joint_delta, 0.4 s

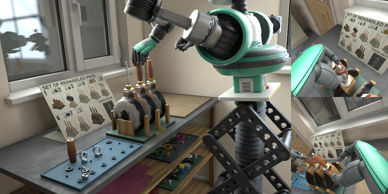R joints 76 105 -70 137 131 -25 32, 389 -182 383, 1 88 -47, 100 -2 0, 21, tips 14 22 125, 15 72 126, 6 43 74, -10 40 66, -22 39 59. L joints 126 37 -110 123 72 -95 154, 469 109 334, 37 -21 -91, -45 -89 2, 11, tips 15 -29 124, 15 -64 125, 7 -45 62, -10 -43 56, -22 -42 51. Torso joints 287. Base. Camera -275 1145 490, 55 -80 -25, -83 -56 -6

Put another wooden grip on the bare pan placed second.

Rt500500500i500500500m500500500r500500500l500501500 L496500498501496502503505t500503500i500497500m500500500r500500500l500500500 B500500500
